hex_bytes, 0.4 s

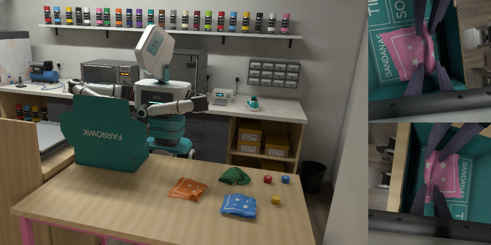R -329 691 1566, 28 93 -25, -26 -18 -95, 18. L -240 696 1539, -17 97 15, 26 -10 96, 29. Base. Camera 747, 1 32 95, 100 -4 0

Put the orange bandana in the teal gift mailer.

8778D05B6863809827C0879F80357A89186C827C09800800800
